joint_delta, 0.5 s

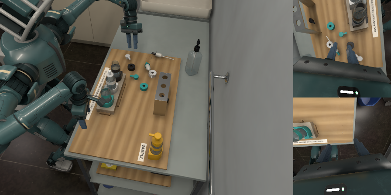R joints 129 62 -105 116 -66 100 43, 369 -270 205, 0 0 -100, 17 -99 0, 70. L joints 120 65 -105 106 -62 75 -76, 450 235 186, 15 -42 -90, -87 37 -32, 30. Torso joints 262. Base. Camera 681 -761 1004, -9 63 -78, 98 18 3

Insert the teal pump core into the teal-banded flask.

R500499500500500500500500 L362586485389617371521500 B500500500
